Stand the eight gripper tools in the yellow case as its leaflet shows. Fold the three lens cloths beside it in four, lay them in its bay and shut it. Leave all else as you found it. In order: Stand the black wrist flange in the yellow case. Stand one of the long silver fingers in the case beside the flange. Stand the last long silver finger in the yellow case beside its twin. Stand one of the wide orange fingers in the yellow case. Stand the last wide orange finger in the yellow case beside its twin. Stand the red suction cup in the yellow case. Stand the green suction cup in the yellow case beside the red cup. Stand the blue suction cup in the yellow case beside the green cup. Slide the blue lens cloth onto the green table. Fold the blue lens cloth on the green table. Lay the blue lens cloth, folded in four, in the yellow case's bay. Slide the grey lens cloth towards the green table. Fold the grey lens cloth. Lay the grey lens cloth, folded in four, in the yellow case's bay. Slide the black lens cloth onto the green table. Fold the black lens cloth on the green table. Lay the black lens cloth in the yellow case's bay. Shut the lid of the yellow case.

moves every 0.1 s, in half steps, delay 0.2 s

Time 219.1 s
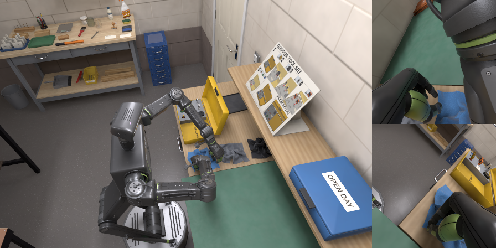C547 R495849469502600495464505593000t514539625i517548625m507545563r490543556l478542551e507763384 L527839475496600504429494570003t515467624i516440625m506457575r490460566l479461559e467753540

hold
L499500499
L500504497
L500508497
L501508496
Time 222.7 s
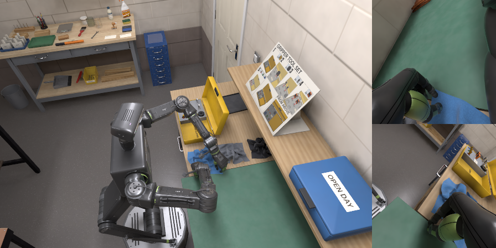C547 R495849455501600495472505596000t514539625i517551625m507544565r490542558l478541553e507761370 L532849463496600503427495568004t515467624i515440626m506457575r490460566l479461559e476761529

R497498475500504500500t501510497i501493497m500500499r500501500l500501500 L504498482i500499500
R497498475500504500500t501503499i499500500m500500499r500501500l500500499 L504500482
R497500477500504500500m500500501r500500501l500500501 L503498480501498499500
R497500480500504500500i500501500m500500503r500499502l500499502 L502498482
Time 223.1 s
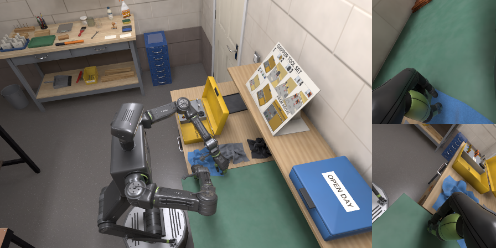C547 R495849450501600495475505597000t513540625i517549625m507544570r490541562l479540556e506760365 L534849459496600503426494567004t515467624i516440625m506457575r490460566l479461559e478761526

R497498477500504500500t502511497i501492497m500500501r500500501l500500501 L502498482e509500483
R497498475500504500500i501493497m500500497r500500498l500500498 L504498482e510498479
R499500476t502504499i500501500m500500498r500500499l501500499 L504498482500498500500
R499500479500504500500t502504499m500500501r500500501l501500501 L503500480
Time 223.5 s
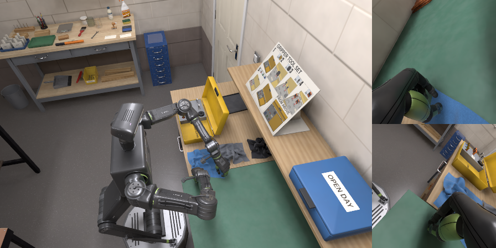C547 R495849445501600495478505597000t513540625i517549625m507544572r490541564l478539558e505758361 L535849455496600504426494567004t515467624i516440625m506457575r490460566l479461559e479761522

R496500482m500500503r500500502 L502500484i499500500
R495500483499502499500m500500503r500500502l500500502 L502498487i500499500
R497500489499502499500 L500498492
R499500493m500500501r500500501 L499498496
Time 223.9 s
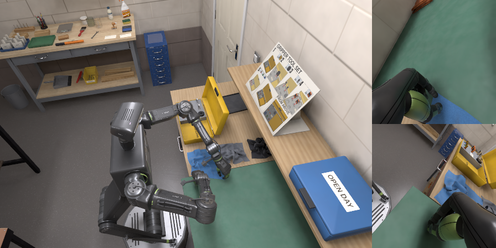C547 R495849441501600495480505598000t513540625i517550625m507544572r490541564l479539558e504758357 L536849451496600504425494566004t515467624i516440625m506457575r490460566l479461559e481762519

R499500496 L499498499
Rm500500501 L499498499
Rt501503499i500501500
hold
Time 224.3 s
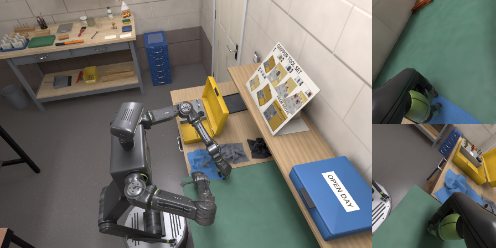C547 R495849439501600495481505598000t514540625i517550625m507543574r490541565l479539559e504758356 L536849450496600504425494566003t515467624i516440625m506457575r490460566l479461559e481762519

Li499499501
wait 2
Rt501502499i500502500 L497500503
hold
Rt501503499
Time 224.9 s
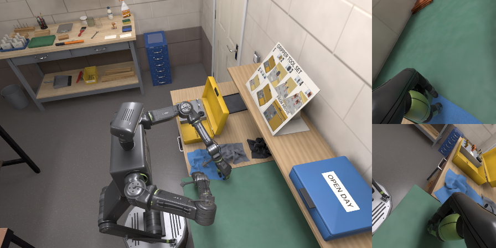C547 R495849439501600495481506598000t513539625i517550625m507543574r490541565l479539559e504758356 L536849450496600504425494566003t515467624i516440626m506457575r490460566l479461559e481762519

R497498500t501504499i500501500
Rt501505499i500499500m500500499 L497500500500498500500
R499492501i500500499 L497498500
R497484503t501501499i499503500 L497492500
R494474511500502500500t501495500i498509501m500500501 L497488500i499499499
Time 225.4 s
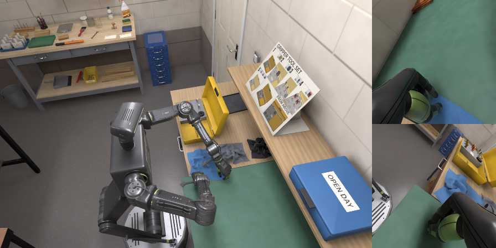C547 R495849439501600495481506598000t513539625i517550625m507544574r490541565l479539559e504757356 L536849450496600504425495566003t515467624i515440626m506457575r490460566l479461559e481762519

R490468521500506500500t501494500i498511501r500500501 L497486500i500500499
R484472538500510500500i499510500 L497488500
R477484556500514500500t501498500 L499492501
R475492563500516500500i500503499
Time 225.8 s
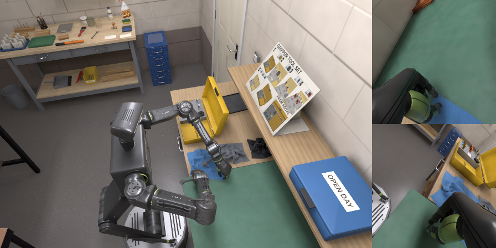C547 R494844442501600495484505599000t514535625i516556627m507543574r490541566l479539559e505755359 L536847450496600504425494565003t515467624i516440625m506457575r490460566l479461559e481761520

R478494558500516500500
R482494545501512499500 L497498500
R485496531501508499500
R491498517500506500500
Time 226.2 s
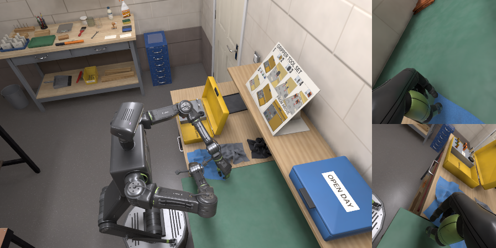C547 R490842455500600494495506600003t515534624i516560626m507544575r490541566l479539559e506761368 L536847451496600504425494565003t515467624i516440625m506457575r490460566l479461559e481761520

hold
R497498500
hold
hold
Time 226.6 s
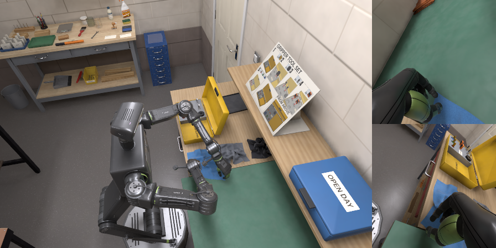C547 R488842458500600495499505600003t515534624i516560626m507544575r490541566l479539559e507762370 L536847451496600504425494565003t515467624i516440625m506457575r490460566l479461559e481761520

hold
hold
R497500500
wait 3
L497498500
R496500504 L496498504 B500498500
R494498508e503494511 L494498508 B501496500
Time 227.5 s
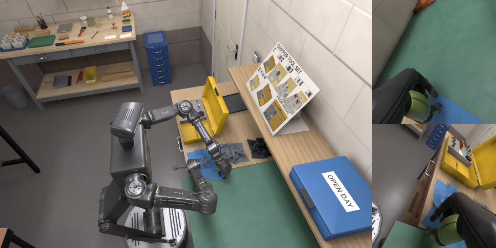C547 R488842458500600495499505600003t515534624i516560626m507544575r490541566l479539559e507762370 L536847451496600504425494566003t515467624i516440625m506457575r490460566l479461559e481761520

R494498511 L494498511 B501493501
R494498514 L493498513500502500500e496494510 B501491501
R493498515 L491496514 B501490501
R490498518 L491498517 B502489500
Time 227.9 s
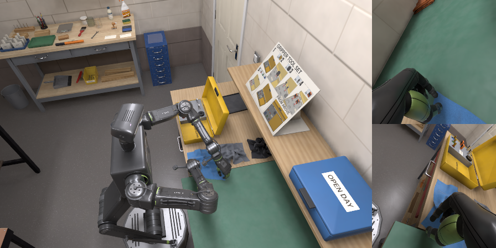C547 R488842459500600495499505600003t515534624i516560626m507544575r490541566l479539559e508762370 L536847451496600504425495566003t515467624i516440625m506457575r490460566l479461559e480760520

R490498524 L491498523 B502487501
R491498525 L490498524 B502486501
R490498527 L488498525 B502485501
R490498527 L488498525 B502484501
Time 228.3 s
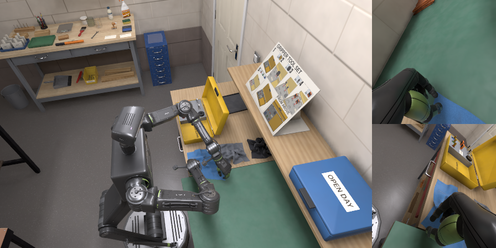C547 R488842459500600494498506600003t515534624i516560626m507544575r490541566l479539559e510763370 L536847451496600504425495566003t515467624i516440625m506457575r490460566l479461559e480760519

R488498525 L488498525 B502484501
R488498525501502499500 L488498525 B502485501
R490498527 L488498525 B502486501
R490498524 L490498524500502500500 B502486501
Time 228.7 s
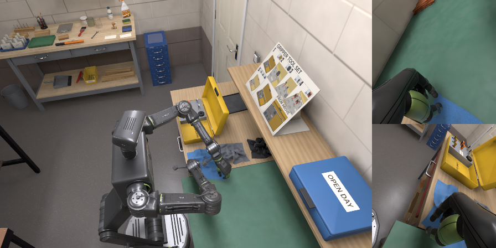C547 R488842458500600495499505600003t515534624i516560626m507544575r490541566l479539559e512765370 L536847451496600504425495566003t515467624i516440625m506457575r490460566l479461559e479759517

R491498523 L490498521e493490513 B502487501
R491498520 L491498520 B502488501
R493498515 L493498515 B502490501
R493498513500500500500 L493498513 B501492501
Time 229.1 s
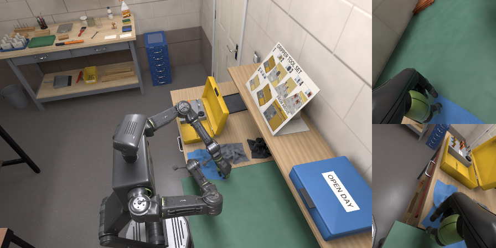C547 R488842459500600495499505600003t515534624i516560626m507544575r490541566l479539559e513767370 L536847451496600504425495566003t515467624i516440625m506457575r490460566l479461559e478758515

R494498511e498494513 L493498510 B501494500
L494498506 B500496500
R497498503 L496498501
hold
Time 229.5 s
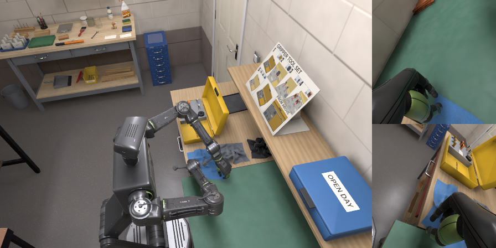C547 R488842458500600495499505600003t515534624i516560626m507544575r490541566l479539559e514766370 L536847450496600504425495566003t515467624i516440625m506457575r490460566l479461559e477757514

hold
hold
L500498497
hold
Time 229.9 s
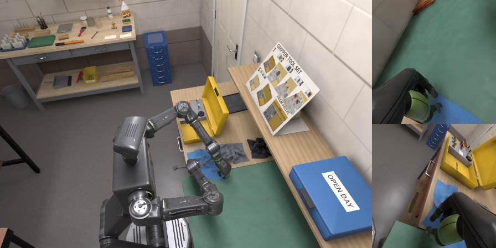C547 R488842459500600495499505600003t515534624i516560626m507544575r490541566l479539559e514766370 L536847451496600504425495566003t515467624i516440625m506457575r490460566l479461559e477757514

hold
hold
R499500499
R499504499 L499500499
R500510497 L499502499
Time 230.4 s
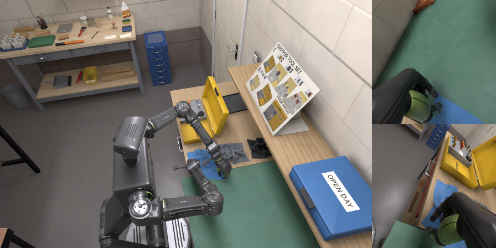C547 R488842459500600495499505600003t515534624i516560626m507544575r490541566l479539559e514766370 L536847451496600504425495566003t515467624i516440625m506457575r490460566l479461559e477757514

R501512499 L496504499
R503516497 L496504499
R503518497 L496504499
R503516497 L496504499
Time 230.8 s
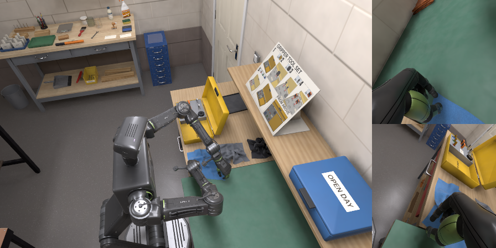C547 R489845459500600495499505600003t515534624i516560626m507544575r490541566l479539559e514768370 L536848451496600504425495566003t515467624i516440625m506457575r490460566l479461559e477758514

R501512499
R500508500 L499502499
R499504499
R499502496
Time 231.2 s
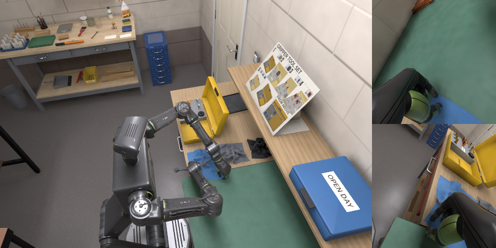C547 R489849459500600495499505600003t515534624i516560626m507544575r490541566l479539559e513770370 L536849451496600504425495566003t515467624i516440625m506457575r490460566l479461559e477759514

R499502496i500501500
hold
hold
Ri499501500
hold
Ri499502500 L497498497
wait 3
R499500493 L499498496
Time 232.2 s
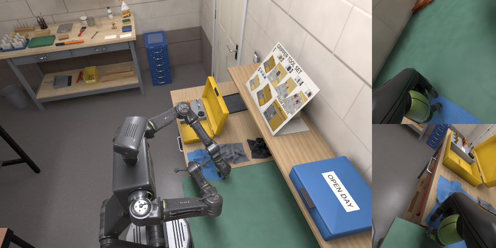C547 R489849459500600495498505600003t515534624i516560625m507544575r490541566l479539559e513771370 L536849451496600504425495566003t515467624i516440625m506457575r490460566l479461559e477759514

R500500489 L500498494
R502502484 L503498494500498500500
R502502482500502500500 L503498494
R502502479 L503498494
R502502476 L503498494500498500500
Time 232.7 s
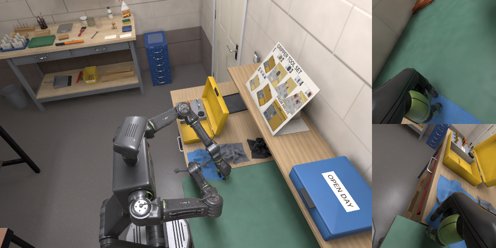C547 R490849457500600495499505600004t515534624i515561625m507544575r490541566l479539559e514771368 L536849450496600503424495565003t515467624i516440625m506457575r490460566l479461559e478759513

R503502475497502500500 L506498494
R503502475497504500500 L506498494501498499500
R502502473i500499500 L504498493
R502502470500502500500 L504498490500498500500
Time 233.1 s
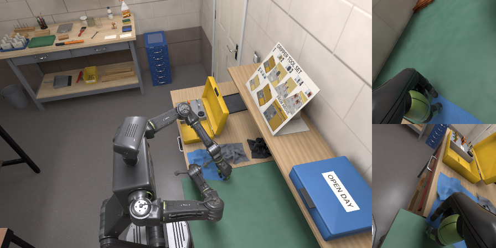C547 R491849453500600495500505600004t515534624i515563626m507544575r490541566l479539559e514771364 L538849449496600503424495565003t515467624i516440625m506457575r490460566l479461559e479759512

R503502469500502500500i500495499 L504498490i500499501
R502502473 L504498490500498500500
R500502475497502500500i500498500e502494484 L506498492
R499500476i500499500e502492484 L506498492500498500500
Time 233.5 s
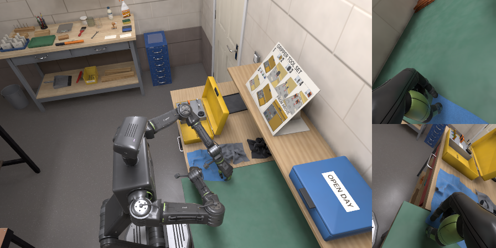C547 R492849448500600495502505600003t515534624i516560625m507544575r490541566l479539559e514771358 L539849448496600504423495564003t515467624i516441625m506457575r490460566l479461559e480760511

R500500475500502500500e500494480 L504498490i499498500
R500500475500502500500e499500476 L504498487
R500500475500502500500i500501500e499500476 L504498487
R497500475500502500500 L504498490500498500500
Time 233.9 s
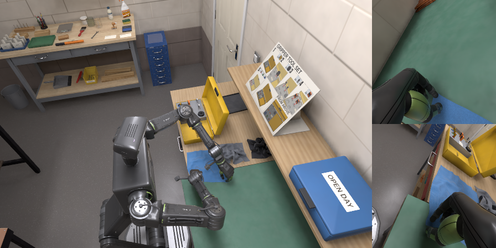C547 R492849443500600495503505600003t515534625i516559625m507544575r490541566l479539559e514770354 L540849446496600503422495563003t515467624i516440625m506457575r490460566l479461559e481760509

R499500476 L504498490
R497500477i499501500 L503498489
R499500476500502500500 L503498489
R499500476i499501500 L504498490501498499500
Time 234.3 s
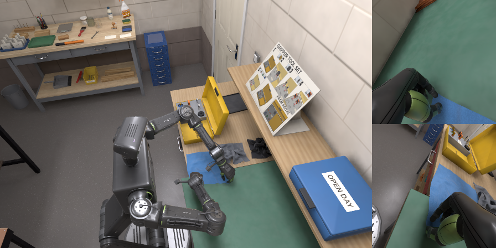C547 R492849438500600495504505600003t515534624i516559625m507544575r490541566l479539559e514770349 L542849444496600503422495562004t515467624i516440625m506457575r490460566l479461559e482761507

R499500476499502501500 L506498489
R499500476 L504498487
R499500476499502499500 L503498489
R500500477 L503498489500498500500i500499500
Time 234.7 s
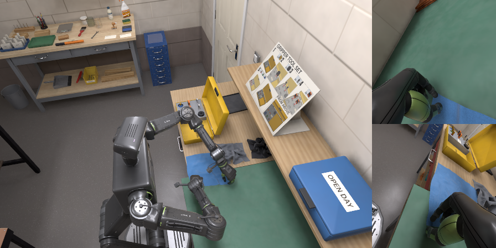C547 R492849433499600495506505600003t515534624i516560625m507544575r490541566l479539559e513770344 L543849442496600504421494561004t515467624i516440625m506457575r490460566l479461559e483761505

R500500480500502500500i500501501 L503498492
R499500482 L503498492i500500501
R497502486 L502498493i500500501
R497502491
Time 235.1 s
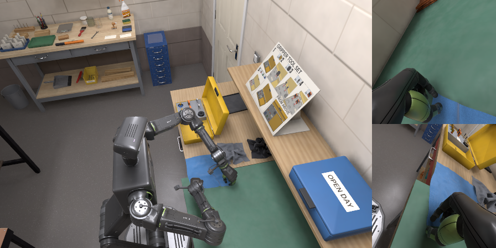C547 R492849428500600495507505600004t515534624i515561626m507544575r490541566l479539559e512770339 L544849440496600504421494561004t515467624i516440625m506457575r490460566l479461559e484761503

R499502496 Li500500499
Ri500499499
hold
hold
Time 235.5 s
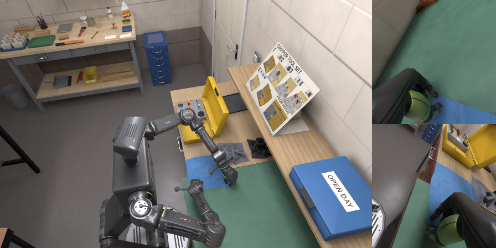C547 R492849427500600495507505600003t515534624i516561625m507544575r490541566l479539559e512770338 L545849439496600504421494561003t515467624i516441625m506457575r490460566l479461559e485762503

L499498499
hold
R499500496 L500498497
R499500493500502500500 L500498494
R499500487 L500498489500498500500
R497500480 L502498482
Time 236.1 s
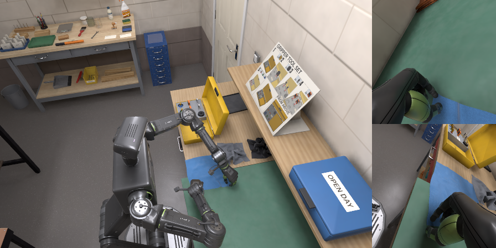C547 R492849426499600495507505600003t515534624i516560625m507544575r490541566l479539559e512770337 L545849439496600504421494561003t515467624i516441625m506457575r490460566l479461559e485762503

R497500475499502499500 L503498477499498499500
R499500470 L506498475499498499500e510502479
R498500469500502500500 L507498473500498500500e512502475
R499500467i499500501 L506498472500498500500i499498501e512504475
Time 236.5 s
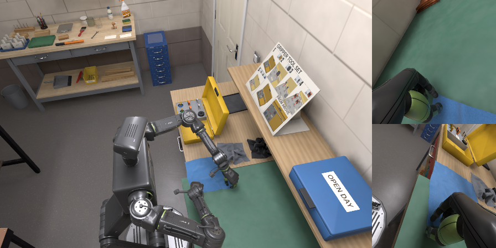C547 R492849421500600495509505600003t515534624i516560625m507544575r490541566l479539559e510770332 L546849434496600503420495559003t515467624i516441625m506457575r490460566l479461559e486762499

R499500467499502501500 L505498470500498500500e512504472
R500500466499504501500 L505498470500498500500
R500502466 L505500470500496500500i500499500
R500502466i500499499 L505502470
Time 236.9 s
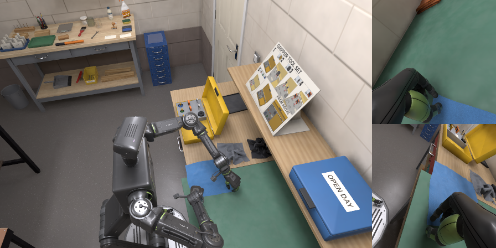C547 R493849414499600495511505599003t515534624i515561626m507544575r490541566l479539559e508768325 L548849428496600503419495558004t515467624i515440626m506457575r490460566l479461559e489763494

R502502467499502499500 L503498469
R503502469 L503498469500498500500
R503500469 L503498469
R505500468499502501500e489482477 L505498470501498499500
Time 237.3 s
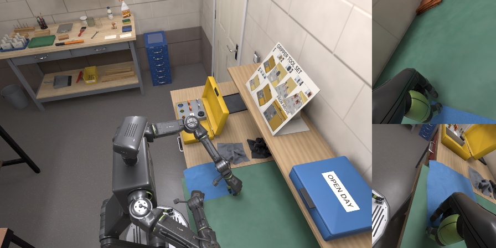C547 R493849407500600495512505599003t515534624i516559625m507544575r490541566l479539559e504767318 L549849421495600503418494557003t515467624i516441625m506457575r490460566l479461559e491764488

R505500468i500501500e488482476 L503498469499498499500i499498501e507502473
R505500468500502500500e483486472 L502498470499496499500
R503500469i499502501e483488477 L503498472
R503500469499502499500 L502500470500498500500
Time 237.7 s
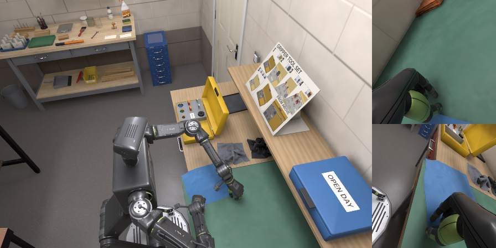C547 R494849400499600496513505599003t515534624i516560625m507544575r490541566l479539559e501764311 L551849414496600503417495555004t515467624i515440626m506457575r490460566l479461559e492765482

R503500469 L503500472500498500500
R505502468e476496470 L503500469500498500500
R506502469499502501500e472506469 L503500469500498500500
R505502468i500499499e469508469 L503500469500498500500e500522475
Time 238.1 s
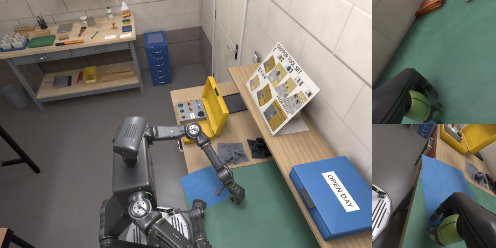C547 R496849393499600496514504599004t515534624i515562626m507544575r490541566l479539559e496762305 L552849407496600503416495554003t515467624i515440626m506457575r490460566l479461559e493766476

R503502472499502499500e472506471 L502500473500498500500e499530479
R503500477499502499500e476504478 L502500479i499497500e499524482
R503500483e482502484 L500500483500498500500e497518486
R502500487e486502489 L500500489e497516489
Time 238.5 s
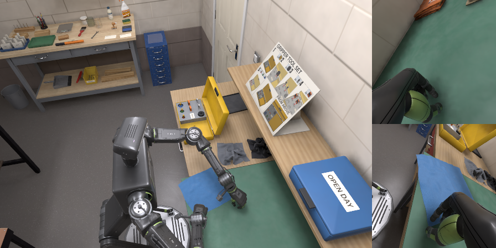C547 R497849387499600495516505599003t515534624i516560625m507544575r490541566l479539559e490763299 L553849401495600503415495553003t515467624i516440626m506457575r490460566l479461559e493770471

R500500492e490502493 L499498493e497512494
hold
hold
hold
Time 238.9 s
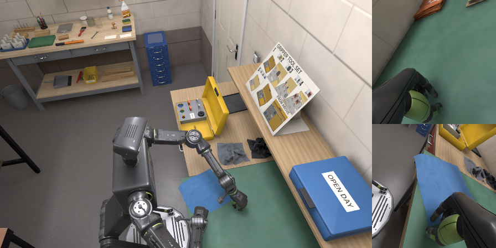C547 R497849384499600495516505599003t515534624i516560625m507544575r490541566l479539559e487764297 L553849399495600503415494552004t515467624i516440625m506457575r490460566l479461559e493773470

R499490501i500500501 L496490504
R499478501t500499500 L490476507i499497500e500498514
R500464506500502500500 L481460513i500499500e501486527
R504456510500504500500t500497500i500503500 L473456521499496499500t501503500i500498500
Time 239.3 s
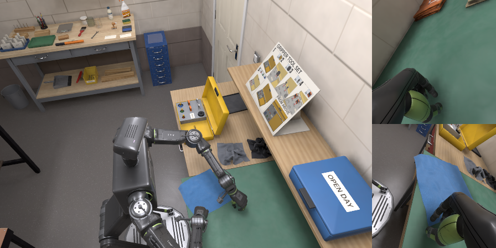C547 R497847384499600495516505599004t515533624i516561626m507544575r490541566l479539559e487763296 L552847399495600503415494552004t515467624i515438625m506457575r490460566l479461559e493772472

R510468513503512503500t500497500 L461468532497484497500
R515486516504520504500t500496500i499505500 L451486542493474498500t500505500i499495500
R520498520504524504500t500496500 L446498547493470498500
R522502523504526504500t500496500i499504500 L444502549494470500500t500506500i500495500
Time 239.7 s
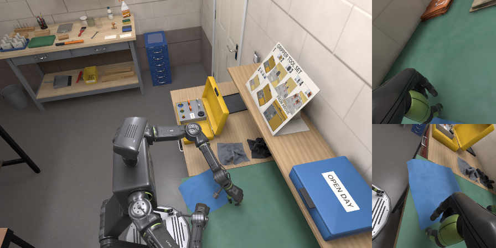C547 R500841386497600497524503597009t515530624i515564626m507544575r490541566l479539559e487761296 L545841406497600500409497542009t515470624i515436625m506457575r490460566l479461559e492768483

R524502522504526504500t500495500i500505500 L444502549494468500500i500496500
R522502520504526504500 L444504549492468500500t500505500i500495500e480512548
R521502521506526503500t500495500i500505500 L443504547492470500500t500504500i500496500
R521502521506526503500 L444504549494470500500t500505500i500495500
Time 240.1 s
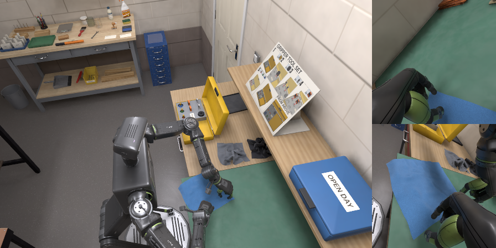C547 R505842391493600501543502590017t515525624i515569626m507544575r490541566l479539559e489765299 L533842416498600494402500520017t515476624i515431625m506457575r490460566l479461559e487771495

R521502521504526504500t500495500i500505500 L444504549494468500500t500504500i500496500
R524502522504524504500 L444502549493468498500t500505500i499495500
R524502522506524503500t500494500i500506500 L443502547493470498500t500505500i499496500e473518538
R521502521506526503500t500496500i500503500 L443504547494470500500t500505500i500495500e474516534
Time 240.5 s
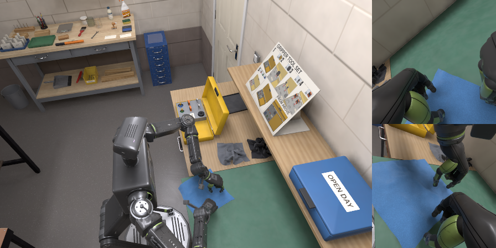C547 R510842396490599507559500581024t515520624i515574626m507544575r490541566l479539559e492769301 L521842426501599488400501496026t515481624i515425625m506457575r490460566l479461559e481776505

R521502521504526504500t500494500i500505500 L443504547494470500500t500505500i500495500e471518534
R522502520504526504500 L444504549493470498500t500505500i500495500e467520532
R522502520504526504500t501494500i500506500 L444504549493470498500t500505500i500496500e466522531
R521502521504524504500 L443504547494470500500t500505500i500495500e466522528
